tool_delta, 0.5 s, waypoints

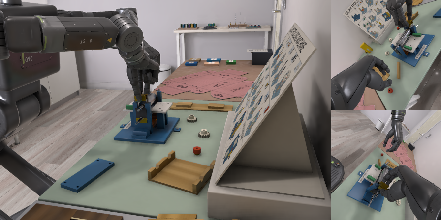R -85 269 874, 1 100 4, 27 -5 96, 14, tips 15 32 124, 23 61 125, 6 61 125, -10 41 58, -20 38 54. L -81 279 1110, 0 100 0, -75 0 66, 19, tips 15 -30 125, 23 -64 126, 6 -64 126, -10 -40 66, -22 -39 60. Base. Camera 402, -2 34 94, 100 5 0

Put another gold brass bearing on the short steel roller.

R500501510501501498486t502521493i498489496m500490496r500500500l501500500 L500500500500500500501t500500500i500500500m500500500r500500500l500500499 B500500500
